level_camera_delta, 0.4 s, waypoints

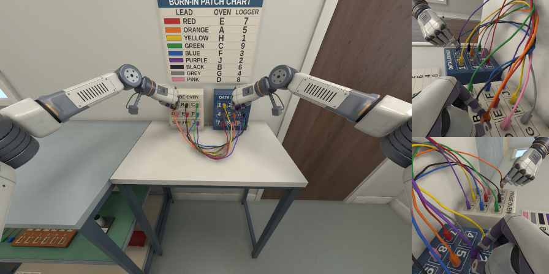R 142 242 593, -1 71 71, -100 1 -2, 0, tips 15 36 124, 16 57 126, 7 45 63, -10 43 56, -22 42 51. L -147 244 602, 4 71 70, -100 0 5, 0, tips 16 -36 124, 16 -57 126, 7 -45 63, -10 -43 56, -22 -42 51. Base. Head 0 34. Camera 399, 0 56 83, 100 0 0

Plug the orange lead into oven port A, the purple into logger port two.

R499502510501498500499t502507498i501492498m500500500r500501500l500500500 L501502508501502500499t501492498i501508498m500500500r500500500l501500500 B500500500 E499500
